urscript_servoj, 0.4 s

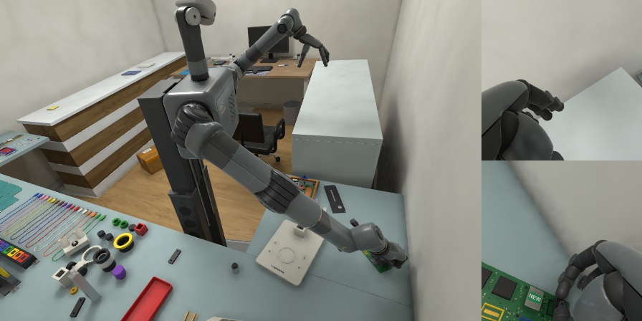R joints 60 35 -114 50 37 -5 76, 682 -215 14, 0 -1 -100, 96 29 -1, 1, tips 17 33 108, 25 57 110, 6 45 63, -13 42 57. L joints -17 76 51 126 85 -91 21, 428 456 525, 0 0 -100, -100 0 0, 96, tips 17 13 122, 29 -106 123, 6 -107 125, -18 -107 121. Torso joints 790. Base. Camera 386 -788 877, -24 78 -58, 97 20 -12
servoj([1.0497, 0.6070, -1.9826, 0.8764, 0.6391, -0.0957, 1.3329]) # right
rq_move(251) # right
set_thumb([0.017, 0.033, 0.108]) # right
set_index([0.025, 0.057, 0.110]) # right
set_middle([0.006, 0.045, 0.063]) # right
set_ring([-0.013, 0.042, 0.057]) # right
servoj([-0.2957, 1.3268, 0.8854, 2.1910, 1.4769, -1.5850, 0.3640]) # left
rq_move(0) # left
set_thumb([0.017, 0.013, 0.122]) # left
set_index([0.029, -0.106, 0.123]) # left
set_middle([0.006, -0.107, 0.125]) # left
set_ring([-0.018, -0.107, 0.121]) # left
set_torso([0.790])
set_base([0.000, 0.000, 0.0000])

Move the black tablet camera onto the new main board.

servoj([1.0228, 0.5938, -1.9604, 0.8372, 0.6200, -0.0659, 1.3153]) # right
rq_move(255) # right
set_thumb([0.019, 0.045, 0.102]) # right
set_index([0.024, 0.046, 0.103]) # right
set_ring([-0.013, 0.041, 0.058]) # right
set_base([0.000, 0.000, 0.0003])
